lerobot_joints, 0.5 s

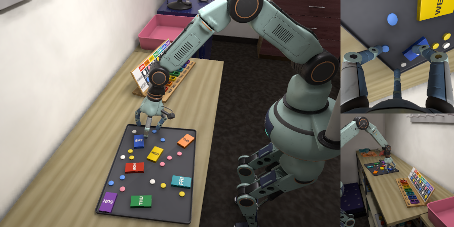R joints -17 41 90 5 29 -25, 558 200 36, 18 14 -97, 77 59 23, 74, tips 0 -45 146, 39 22 147, -39 23 147. Torso joints 272. Base. Camera 305 907 741, 17 -75 -64, -98 -22 0
{"j1.pos": -17.0, "j2.pos": 41.0, "j3.pos": 90.0, "j4.pos": 5.1, "j5.pos": 29.0, "j6.pos": -24.9, "grip.pos": 52, "thumb_x.pos": 0.0, "thumb_y.pos": -44.9, "thumb_z.pos": 146.4, "index_x.pos": 39.2, "index_y.pos": 22.4, "index_z.pos": 147.0, "middle_x.pos": -39.1, "middle_y.pos": 22.9, "middle_z.pos": 146.7, "t1.pos": 271.9, "forward.pos": 0.0, "left.pos": 0.0, "turn_left.pos": 0.0}

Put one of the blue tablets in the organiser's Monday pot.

{"j1.pos": -17.7, "j2.pos": 41.4, "j3.pos": 86.0, "j4.pos": -0.9, "j5.pos": 40.0, "j6.pos": -19.3, "grip.pos": 52, "thumb_x.pos": 0.0, "thumb_y.pos": -45.0, "thumb_z.pos": 146.3, "index_x.pos": 39.2, "index_y.pos": 22.3, "index_z.pos": 147.1, "middle_x.pos": -39.0, "middle_y.pos": 23.0, "middle_z.pos": 146.8, "t1.pos": 271.9, "forward.pos": 0.0, "left.pos": 0.0, "turn_left.pos": 0.0}
